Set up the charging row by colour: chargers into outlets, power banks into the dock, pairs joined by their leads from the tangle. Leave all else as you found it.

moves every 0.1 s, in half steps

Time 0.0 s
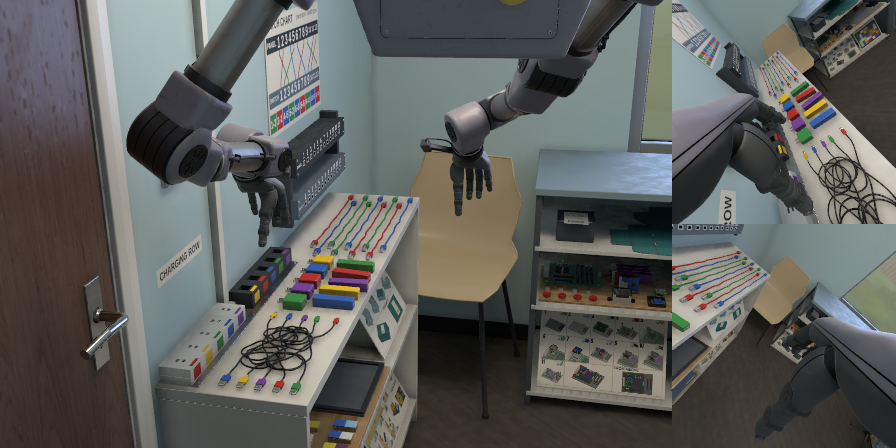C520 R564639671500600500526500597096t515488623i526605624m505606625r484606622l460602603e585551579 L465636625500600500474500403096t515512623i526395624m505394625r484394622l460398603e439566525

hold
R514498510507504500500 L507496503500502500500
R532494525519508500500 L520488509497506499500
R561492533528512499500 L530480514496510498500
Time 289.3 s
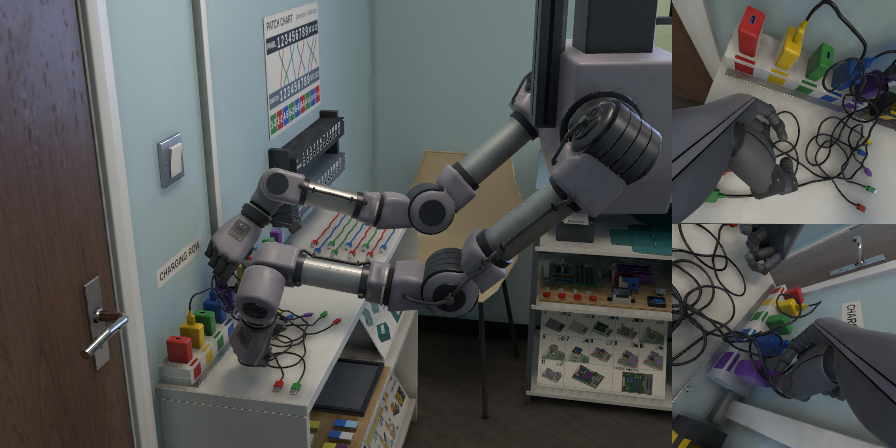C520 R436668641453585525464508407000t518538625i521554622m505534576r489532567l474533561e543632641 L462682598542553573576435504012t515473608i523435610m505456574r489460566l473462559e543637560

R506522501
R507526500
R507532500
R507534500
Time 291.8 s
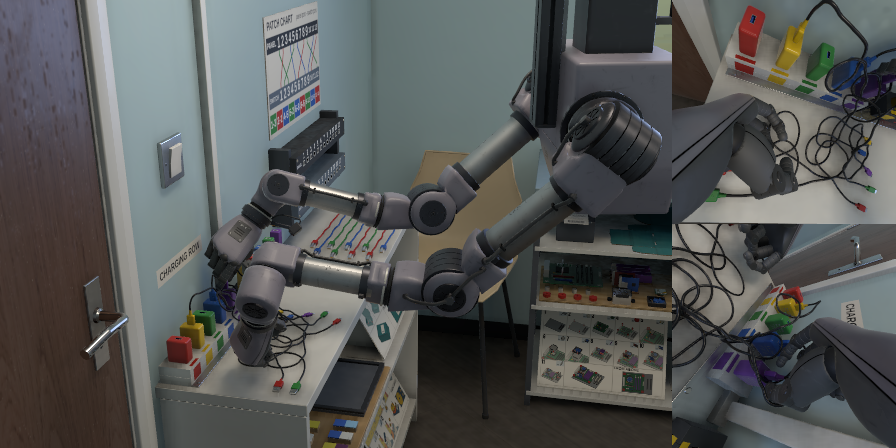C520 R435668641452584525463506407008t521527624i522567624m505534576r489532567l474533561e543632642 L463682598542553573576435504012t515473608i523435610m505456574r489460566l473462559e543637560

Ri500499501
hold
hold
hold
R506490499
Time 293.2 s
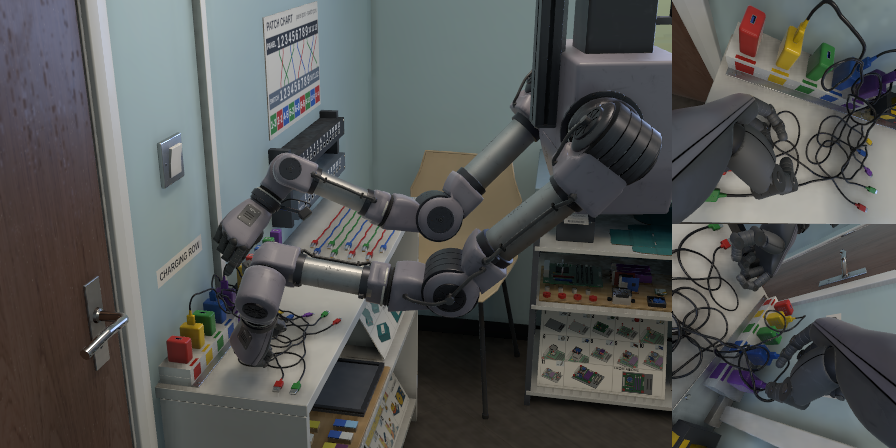C520 R441659638452584525463506407007t521528625i522566625m505534576r489532567l474533561e546635638 L463682598542553573576435504012t515473608i523435610m505456574r489460566l473462559e543637560

hold
R504494488494500501500 L497498495497506507500t500502500i500498500
R508488476488498503500 L496496490491512513500t500505500i501495500
R506492465480498506500 L495494484487518517500t500509502i501491500
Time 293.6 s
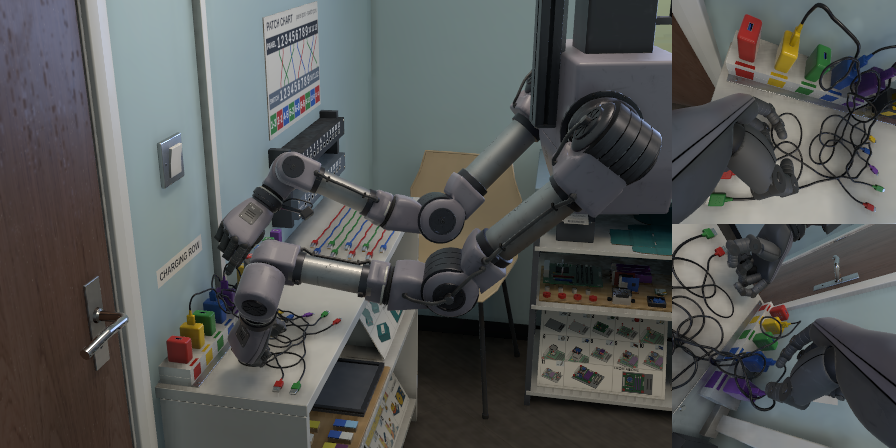C520 R442657635451585520464501407007t521528625i522566625m505534576r489532567l474533561e547636637 L462681597543559569579439502017t515476608i523431610m505456574r489460566l473462559e543637561

R502498461474498507500 L494494483487522520500t500510500i501490500
R501502460471496506500 L493494481485524521500t500511505i501489505
R501502460469496507500 L493494481483524522500t500511509i501489510
R499502458469496507500 L494494480483524522500t500511513i501489513
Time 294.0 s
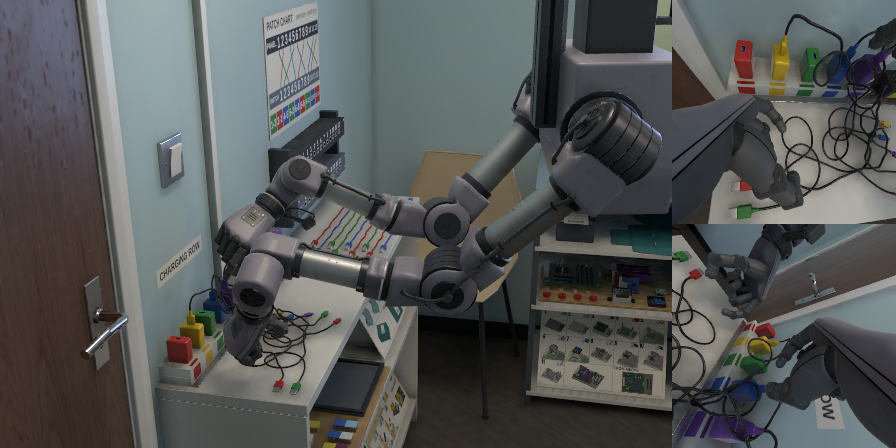C520 R442657626446584501466479408007t521528625i522566625m505534576r489532567l474533561e550638638 L460680592543572554588452494039t515490616i524416618m505456574r489460566l473462559e543636561

R501504457468496506500 L494494480483524522500t500506509
R500502455468496506500 L493494478483524522500
R501502457469496507500 L492492479483524522500t500501501
R501502457469496507500 L494494480483524522500
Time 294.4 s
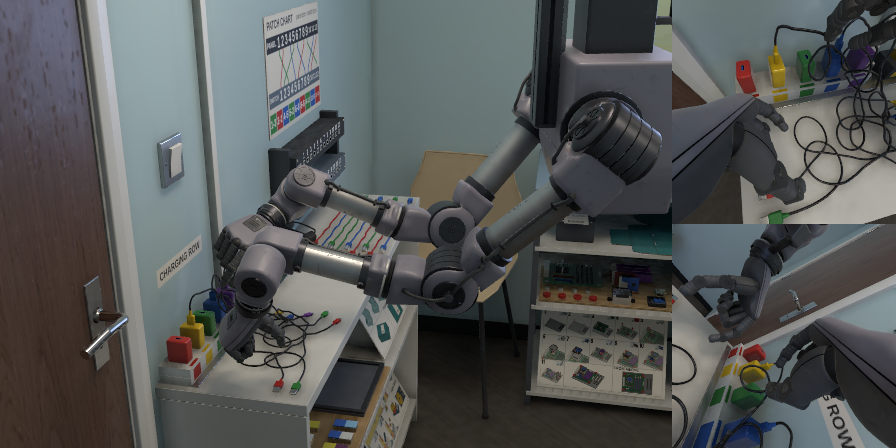C520 R442658615443580481470458414007t521528625i522566625m505534576r489532567l474533561e552641638 L459679587538585537592466483046t515495623i524411624m505456574r489460566l473462559e543637562

R502504458468496506500 L494494480485524521500
R501502464471498506500 L496494482484524520500
R500502467473500505500 L493492481484522520500
R501500471476500503500 L495494484486518516500
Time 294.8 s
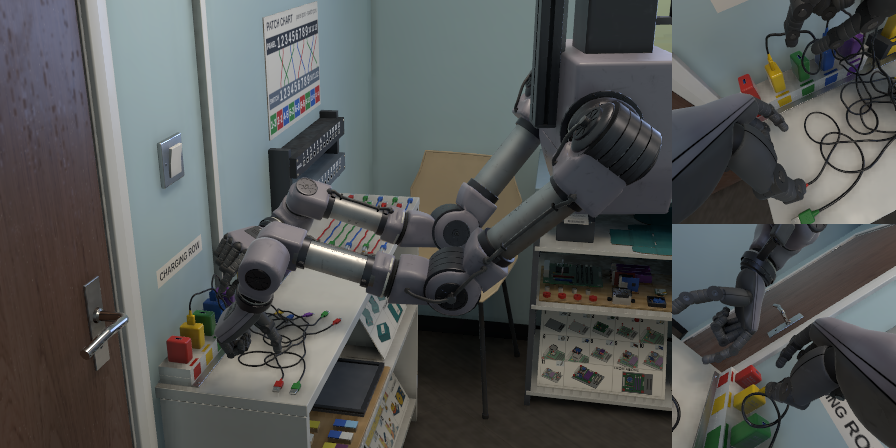C520 R442658607440572464473440425007t521528625i522566625m505534576r489532567l474533561e555643639 L457678582530593521593476470047t515495623i524411624m505456574r489460566l473462559e545638563

R501500478481500503500 L497496488490514514500
L497498492494510509500
R501500497496500500500 L501500497
hold
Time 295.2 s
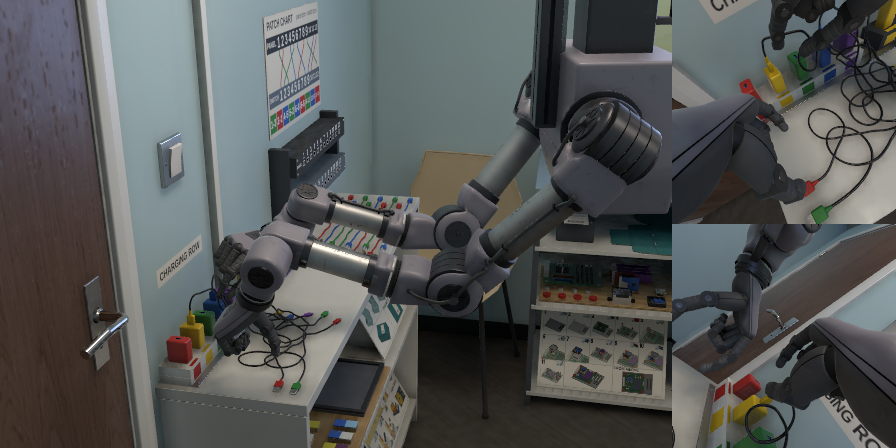C520 R442657605440569459473435429007t521528625i522566625m505534576r489532567l474533561e556643639 L457678581527595516592480466047t515495623i524411624m505456574r489460566l473462559e545638563

hold
B500499501
B498494505
B496485514
B493474525
